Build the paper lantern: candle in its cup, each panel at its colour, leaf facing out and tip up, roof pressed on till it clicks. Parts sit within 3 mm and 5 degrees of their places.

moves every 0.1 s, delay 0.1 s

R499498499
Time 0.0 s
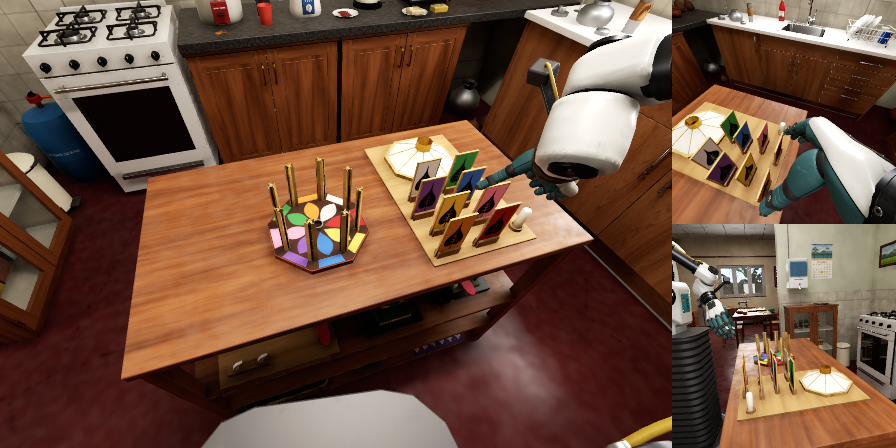C550 R578589354476587544595511529096t515488623i521606624m504606625r487607622l472604602e596494274 E493547

hold
Ri501500500r500489501l500498501
Ri502500500m501500500r500458494l502476507
Ri502500500m502500500r502437467l506446496
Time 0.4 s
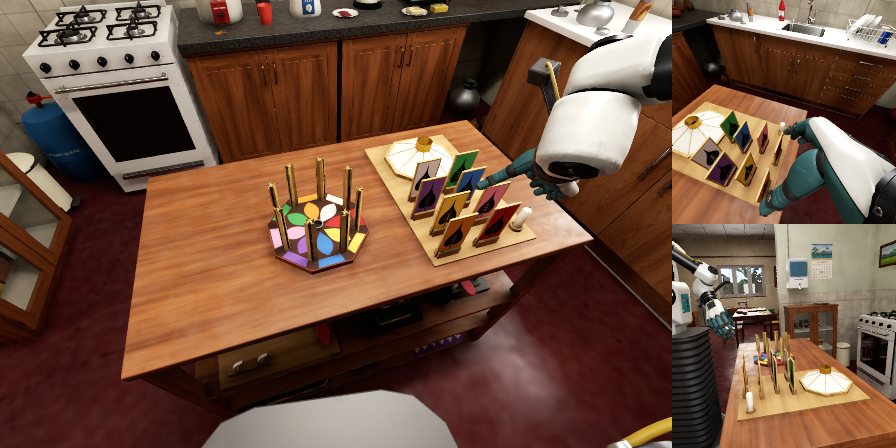C550 R578589354476587544595511529096t515488623i522605624m504606625r487600622l472602603e596494274 E493547

Rm502500500r503449447l507439468
Rr502476456l505461455
Rr501496479l501489465
Rl500501483
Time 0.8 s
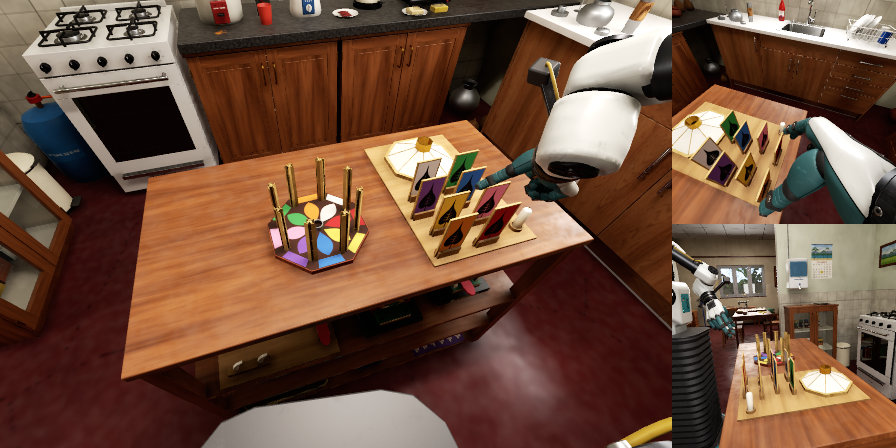C550 R578588354476587544595511529096t515488623i523606624m506606625r490539572l479538570e596494274 E493547

Rr500500498
R498496499r500501496l501500497
R498490499e502494499
R499482499r500500498e501485500
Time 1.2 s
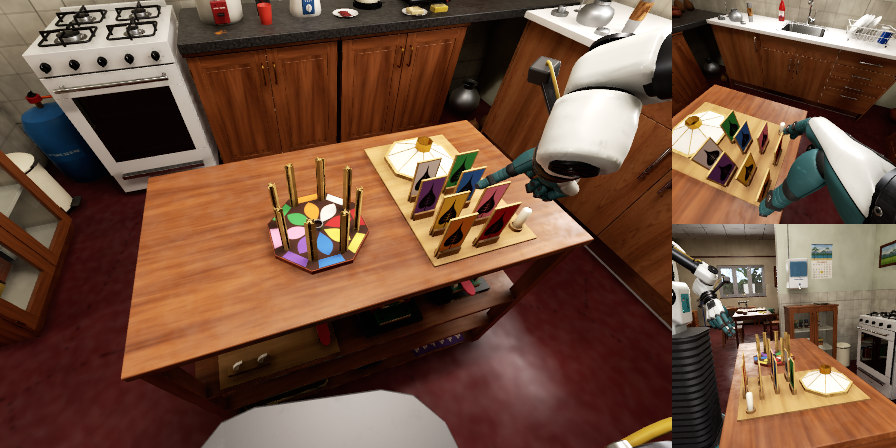C550 R578588354476587543595511529096t515488623i523606624m506606625r490540568l479539560e596494274 E493547

R499475499r500500499e500478499
R499473499e501478497
R499475499e502480497
R499478499e501481499
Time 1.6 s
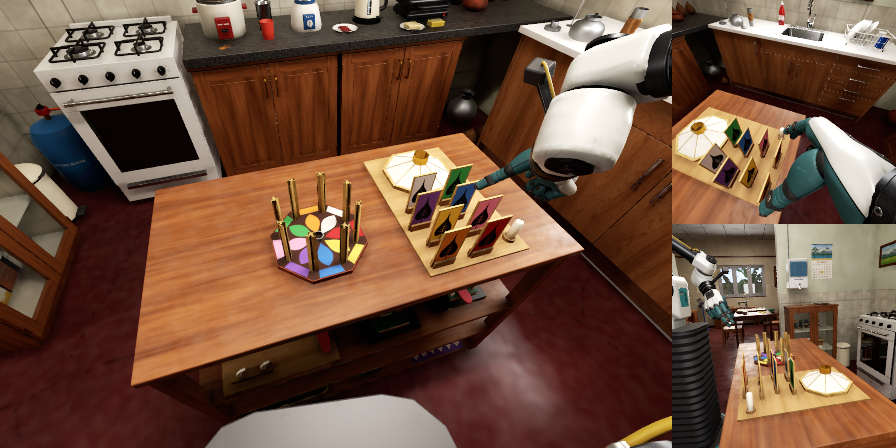C548 R578587357476587544595511529096t515488623i523606624m506606625r490540566l479539560e595494275 E493547

R499478500e501480500
R498479500e500480501
R498479500e501480501
R499479499e502481501
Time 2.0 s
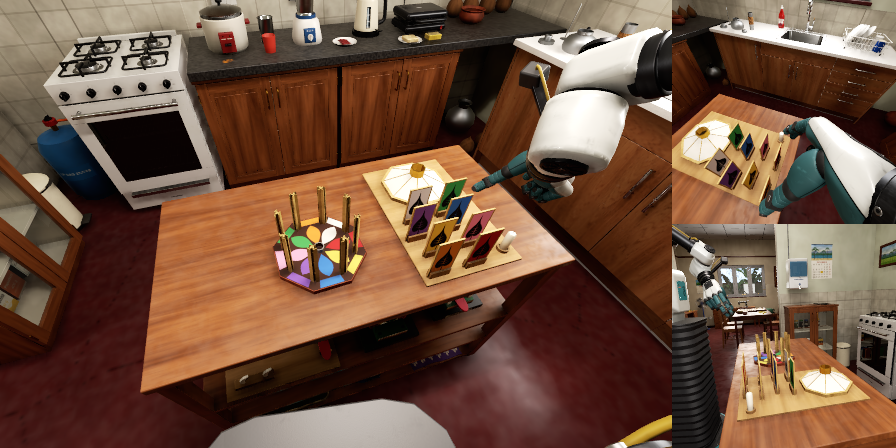C547 R577587358476587544595511529096t515488623i523606624m506606625r490540566l479539560e593494277 E493547

R499478500e502480500
R499481500e501481502
R499487499e500484505
R498494499
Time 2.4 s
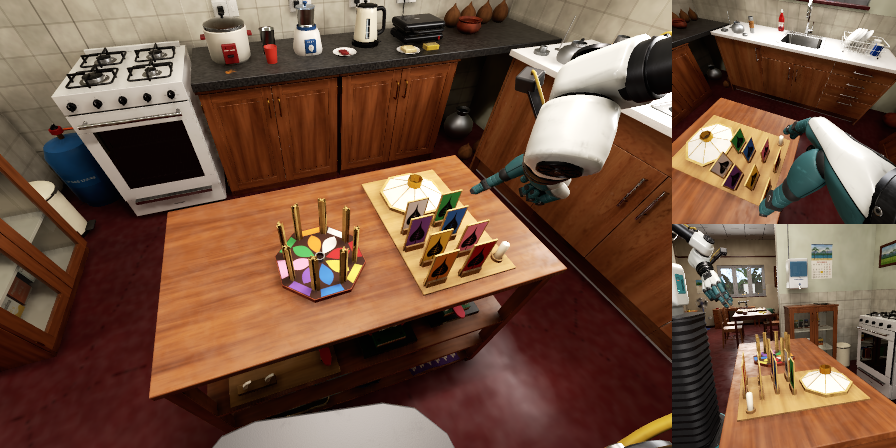C547 R577589360476587544595511529096t515488623i523606624m506606625r490540566l479539560e592494279 E493547

hold
hold
hold
hold
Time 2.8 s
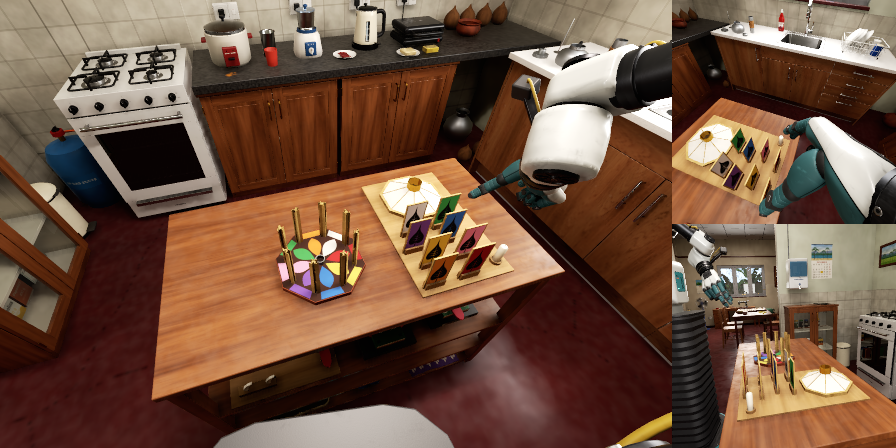C547 R577590359476587543595511529096t515488623i523606624m506606625r490540566l479539560e592493280 E493547

hold
hold
R497498499500501502500
R495499499500503506500
R492500499501504509500
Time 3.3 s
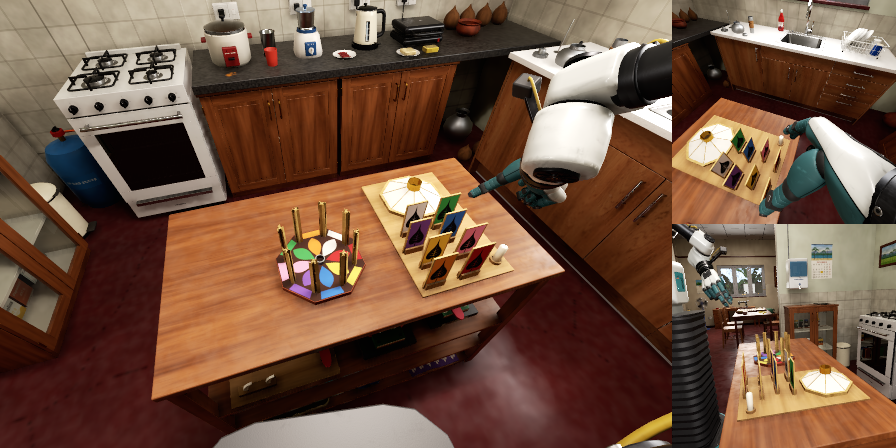C547 R577590359476587544595512529096t515488623i523606624m506606625r490540566l479539560e592493280 E493547

R490501499501505511500
R488500498501507514500
R485499499501508518500
R483498500501509521500
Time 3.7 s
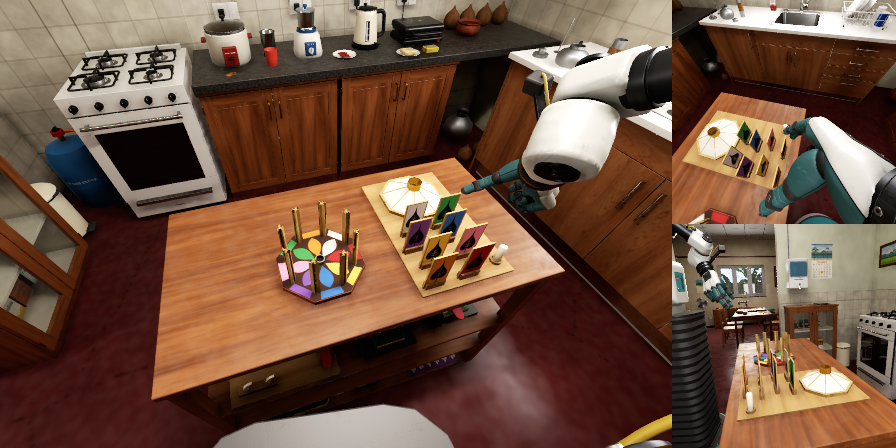C547 R573591359465581547594528521096t515488623i523606624m506606625r490540566l479539560e595496279 E493547

R482496502501510523500
R480493504502512526500
R479489505502513528500
R479485507502514531500
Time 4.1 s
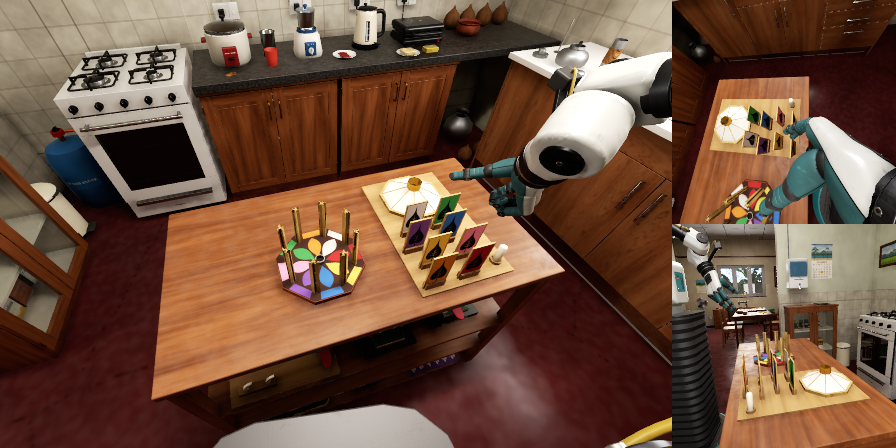C547 R565589361448565556581558508096t515488623i523606624m506606625r490540566l479539560e602501276 E493547

R480482509502515533500
R482477512502516536500
R486472515502518538500
R492469516501518539500
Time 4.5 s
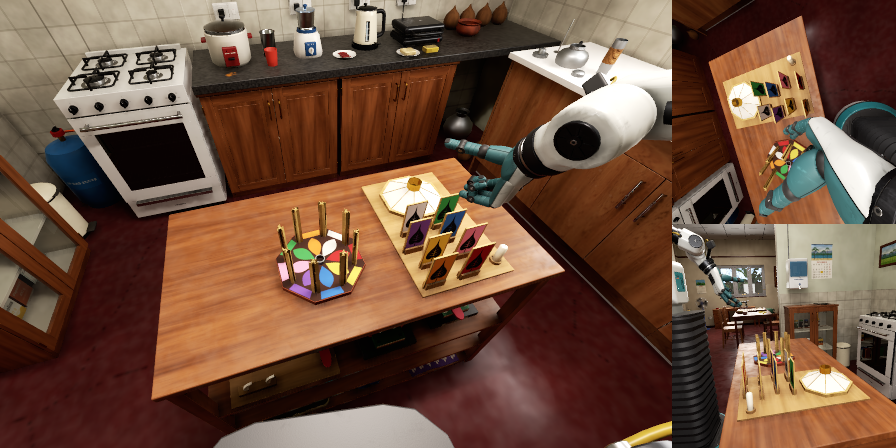C547 R556581365438534571544590496096t515488623i523606624m506606625r490540566l479539560e611511272 E493547

R497466518501519541500
R505464520500520544500
R513465520500521544500
R521467520499521545500
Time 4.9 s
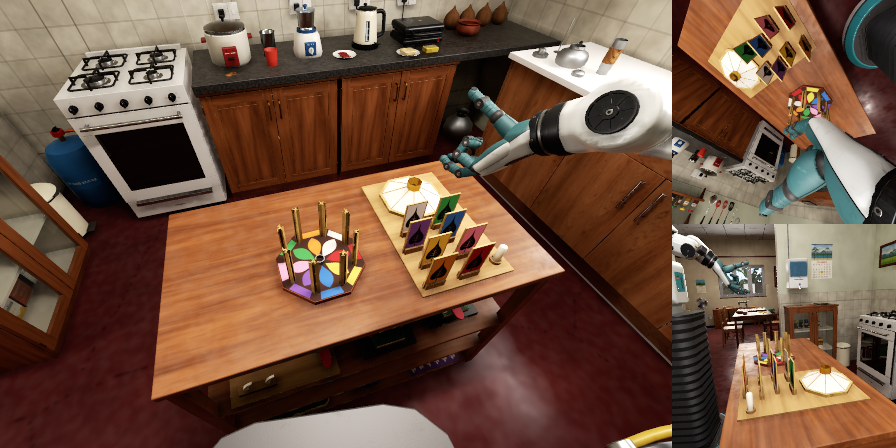C547 R556565374452498588482598492096t515488623i523606624m506606625r490540566l479539560e619525267 E493547

R529470521497521546500
R537476520496521548500
R542485519495521548500
R546495517494520548500
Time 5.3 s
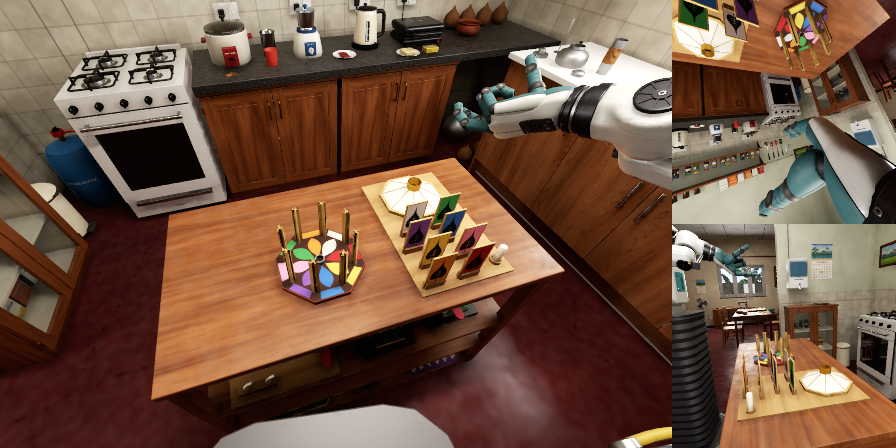C547 R571553383491482598423564504096t515488623i523606624m506606625r490540566l479539560e624544264 E493547

R548505516492520548500
R547514514491519547500
R545521513491517544500
R543527512491516538500
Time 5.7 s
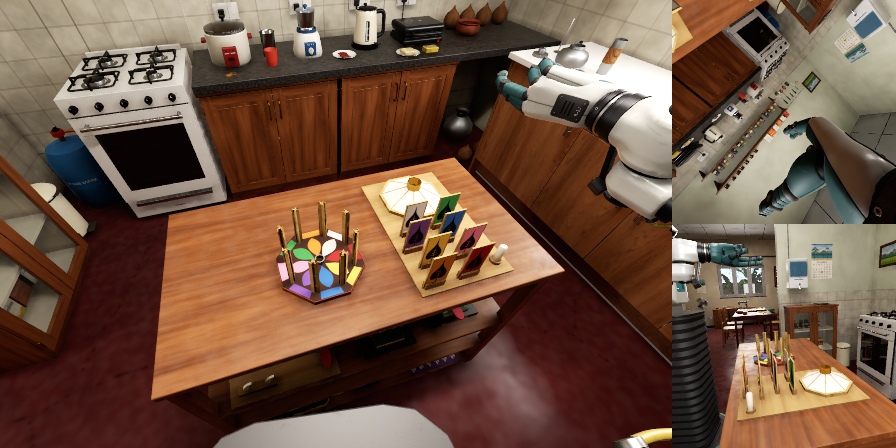C547 R593555390527501596404501527096t515488623i523606624m506606625r490540566l479539560e624563262 E493547

R542531511491516531500e490535502
R543529510490517525500e487529504
R543531507489517518500
R543543504485518513500
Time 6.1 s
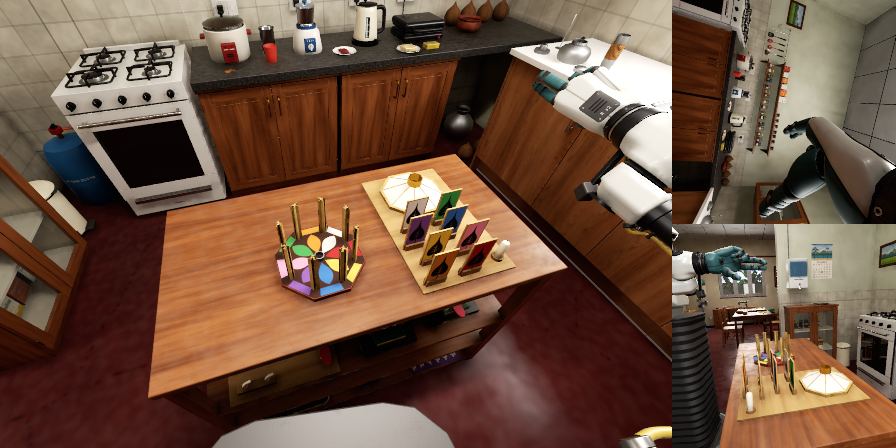C547 R613567394541531585423462551096t515488623i523606624m506606625r490540566l479539560e620576263 E493547

R539547502483516510500
R529543499482513508500
R520541496481510506500
R511539494482506505500
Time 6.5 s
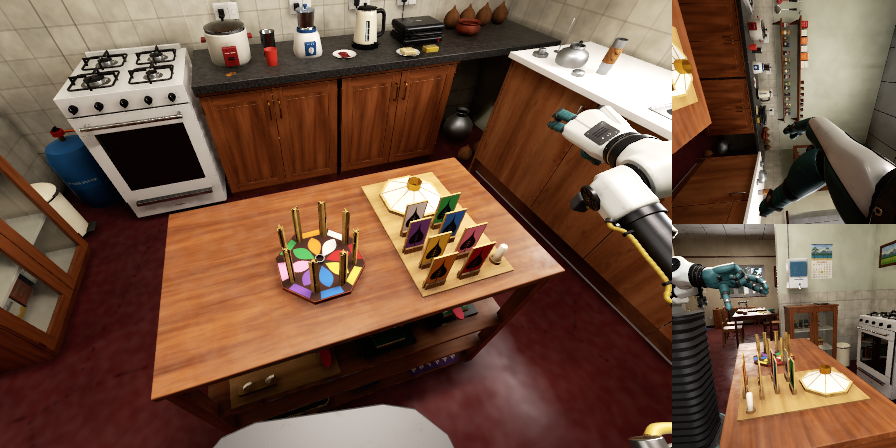C547 R630590394551558564445465576096t515488623i523606624m506606625r490540566l479539560e615587268 E493547

R502535493483503505500
R496532492483500506500
R492530492484498506500
R489526493486497506500
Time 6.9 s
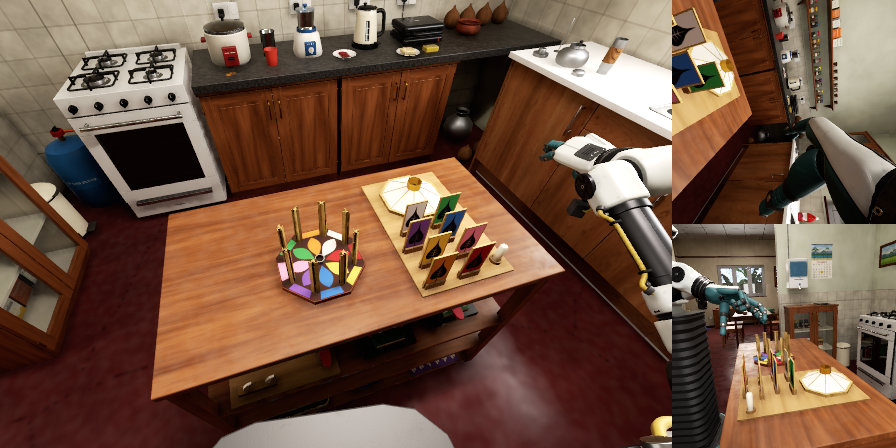C547 R632607391548576543451482585096t515488623i523606624m506606625r490540566l479539560e610592274 E493547

R486523494487496506500
R484519494489495505500
R484515494491495505500
R485511495492495504500
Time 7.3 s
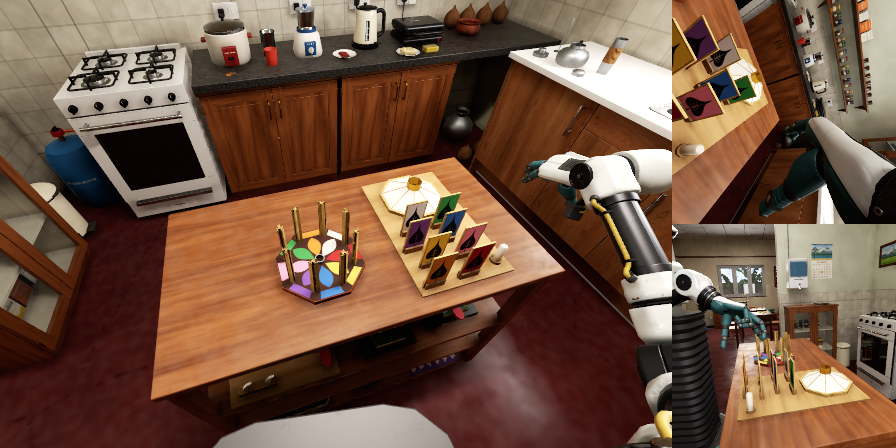C547 R627619388539587530447494584096t515488623i523606624m506606625r490540566l479539560e606595278 E493547

R487509496493495503500
R489506496495496503500
R492504497496498503500
R495501498498499501500
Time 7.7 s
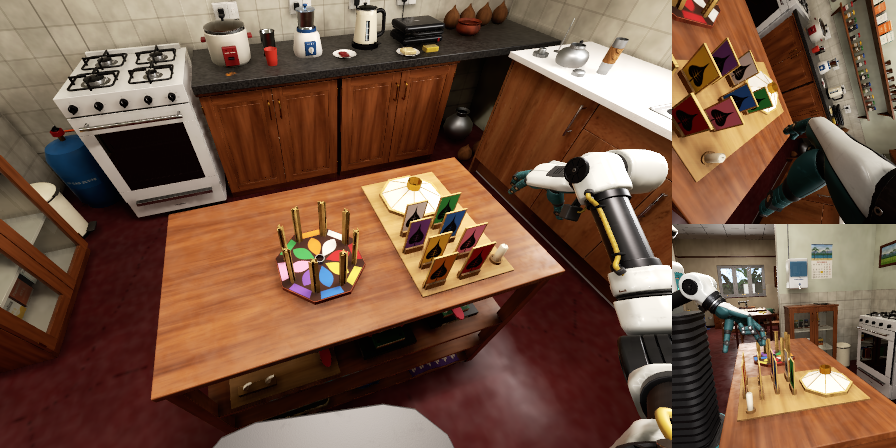C547 R621624386532592523441500581096t515488623i523606624m506606625r490540566l479539560e603597281 E493547

R497499498499499500500
hold
hold
R499498499
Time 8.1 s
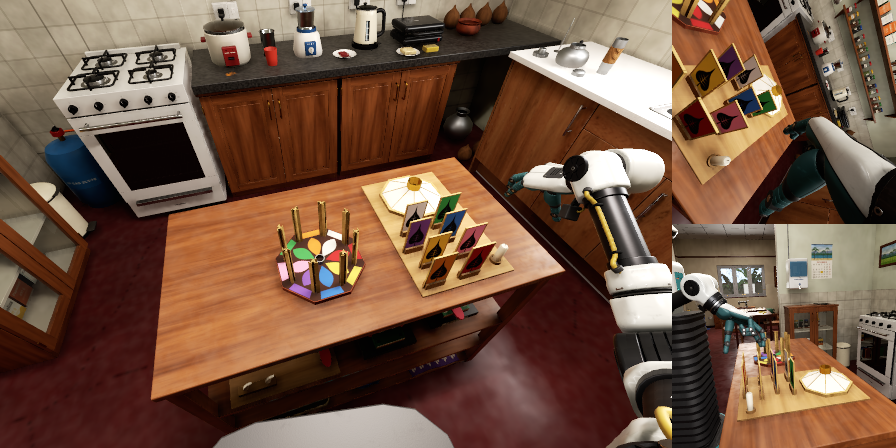C547 R620625386530593522440501580096t515488623i523606624m506606625r490540566l479539560e602597282 E493547

hold
hold
R498496498
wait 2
R498498499
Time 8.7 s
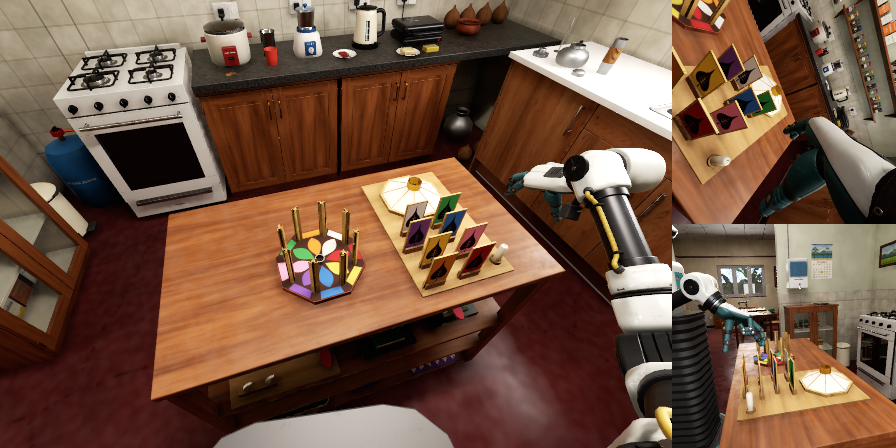C547 R620624385530593522440501580096t515488623i523606624m506606625r490540566l479539560e603597282 E493547

hold
E499500
E484502
E456504
E425507
E407509
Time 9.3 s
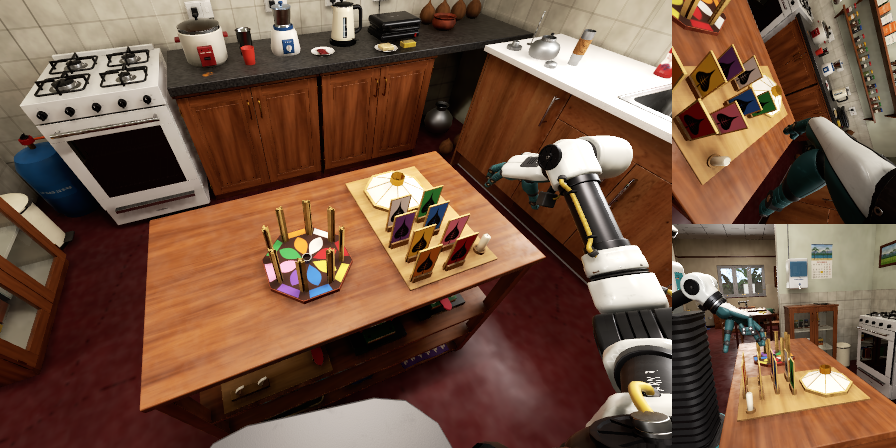C548 R604624397528593525432501573096t515488623i523606624m506606625r490540566l479539560e597597292 E487548

E410509
E433506
hold
hold
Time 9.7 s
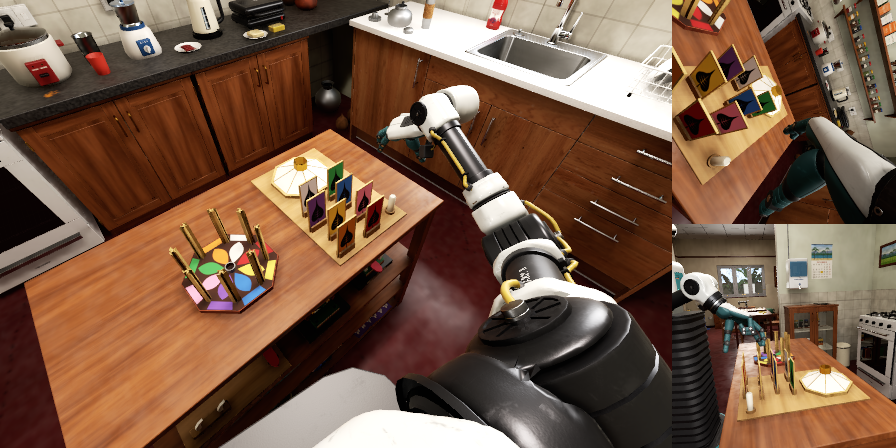C550 R541624423518593533411501545096t515488623i523606624m506606625r490540566l479539560e572596323 E467550

hold
hold
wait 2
R500499499t500501500i500499500m500499500
R500504499t500512501i500485501m500488500
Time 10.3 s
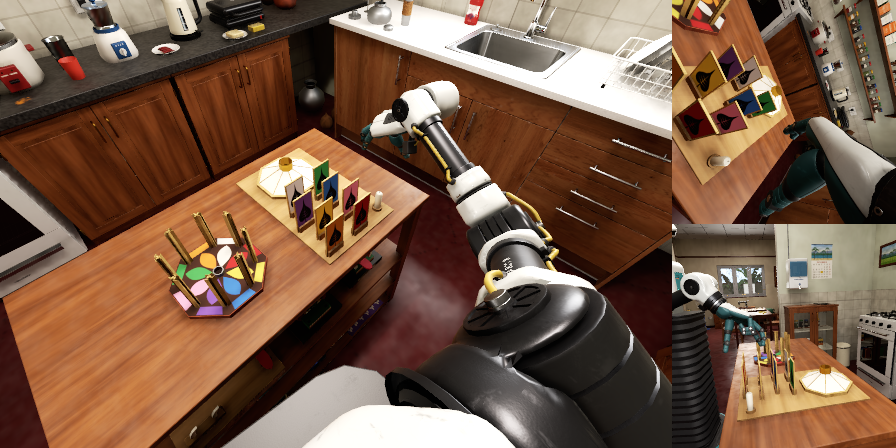C550 R535624424517593534409501542096t515488623i523605624m506606625r490540566l479539560e569596325 E465550

R499509498
R499514498t500514501i501487500m500488500
R500516499t500511500i501489500m500488500
R500518499t500512500i500488500m500488500
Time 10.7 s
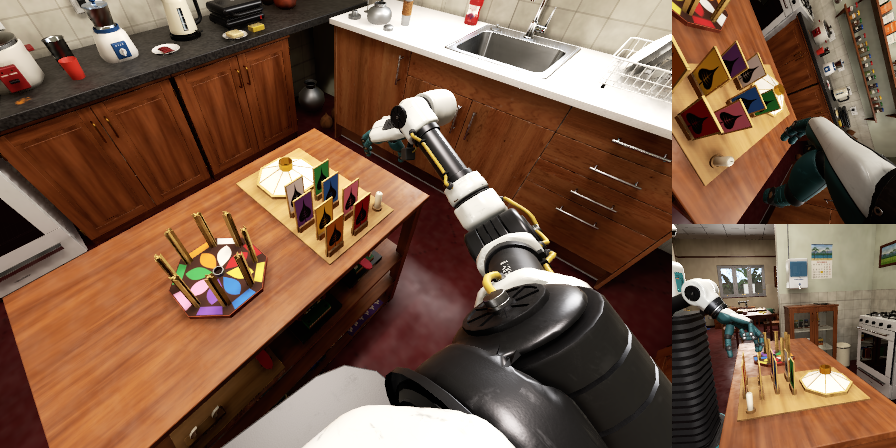C550 R535629425517593533409501542074t515502624i524589625m506593625r490540566l479539560e568598324 E465550

R500518498t500512500i500488500m500488500
R500518498t500511500i500495500m500489500
R500517498t500503500i500496500m500495500
R499518498t500502500m500496500
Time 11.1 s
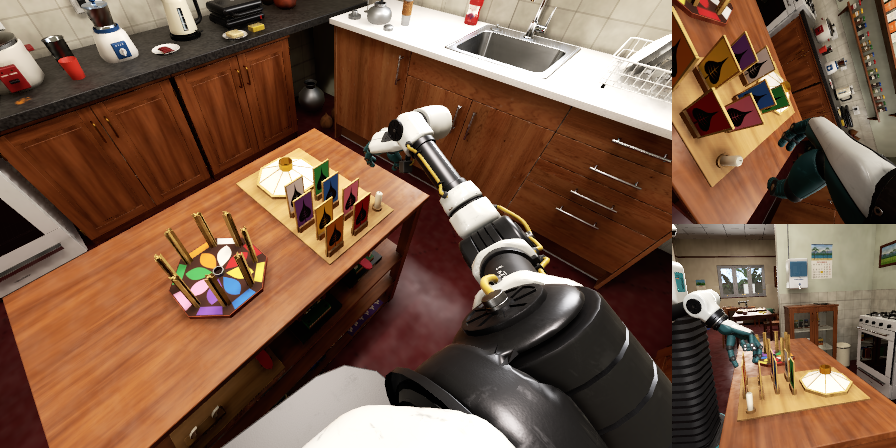C550 R535638424517593533409501542047t515516624i524577625m506578625r490540566l479539560e566600323 E465550

R499518499
R500518499t501511498i499495499m500494498r500500498l500500498
R500517499t500504500i500498500m500498500r500500499l500500499
R500517498t501511498i500495499m500495499r500501498l500500498
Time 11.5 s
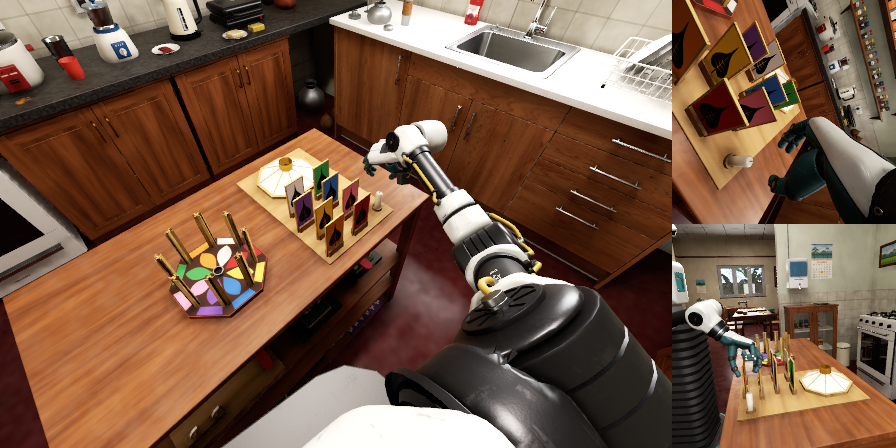C550 R535646424517593533409501542037t516521624i523573625m506573624r490540565l479539559e564603322 E465550

R499517498t499496501i501503501m500503501r500500501l500500501
R499518498
R500518499
R500518499i500501500
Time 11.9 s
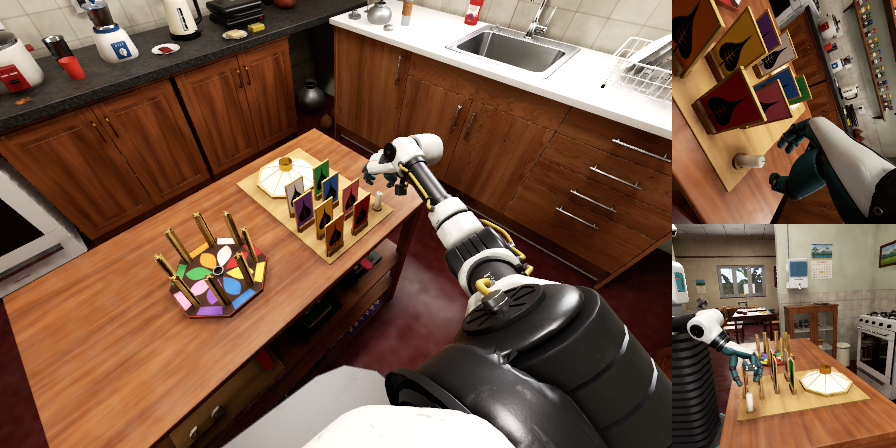C550 R535655424517593533409501542040t515520624i524575626m506575625r490540566l479539559e561605321 E465550

R499517499t500499500
R499517498
R500517498
R500514498
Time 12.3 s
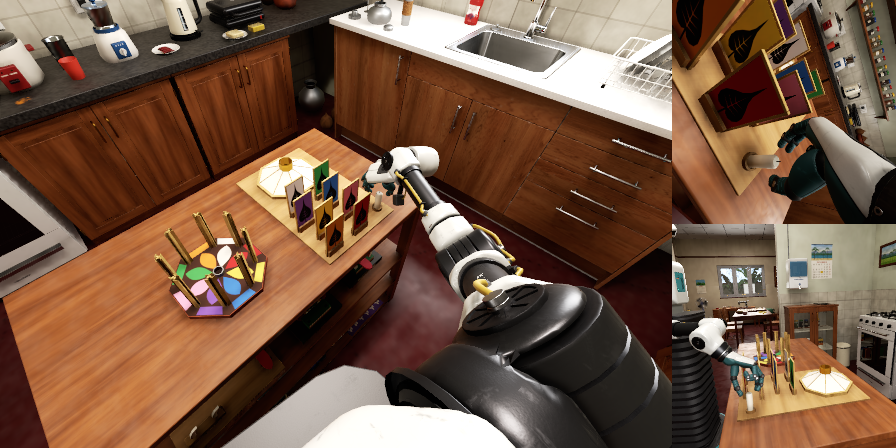C550 R535663424516593533409501542042t515518625i524575626m506576625r490540566l479539560e558607321 E465550

R500511499
R499506498
hold
hold
